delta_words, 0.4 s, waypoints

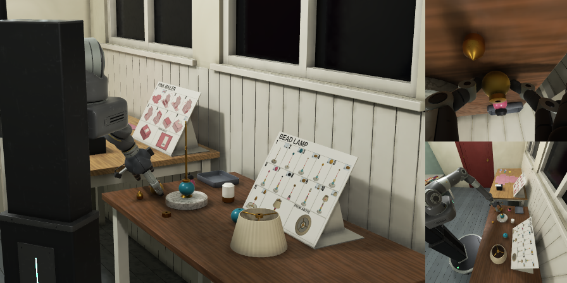R -216 719 2343, 45 84 31, -40 -12 91, 46, tips 0 -36 176, 30 123 159, 0 33 178, -30 120 161. Base. Camera 749, 0 23 97, 100 0 0

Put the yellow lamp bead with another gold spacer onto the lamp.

R up 8 close 16t500511497i500486510m500484496r500488508 B500500500
